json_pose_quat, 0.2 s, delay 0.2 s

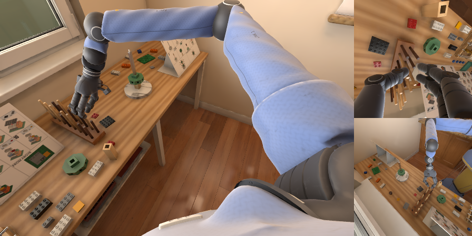R 721 151 183, -7 50 -86, -77 52 37, 18, tips 0 -21 177, 15 20 178, -15 19 178. Base. Camera 128 -35 687, 59 -26 -76, -40 -91 0
{"arm": {"position": [0.721, 0.151, 0.183], "rotation": [0.080, -0.423, 0.867, 0.252], "gripper": 0.018, "thumb": [0.000, -0.021, 0.177], "index": [0.015, 0.020, 0.178], "middle": [-0.015, 0.019, 0.178]}, "base": [0.000, 0.000, 0.000]}

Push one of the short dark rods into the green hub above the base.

{"arm": {"position": [0.722, 0.150, 0.132], "rotation": [0.081, -0.423, 0.867, 0.252], "thumb": [0.000, -0.021, 0.176]}}
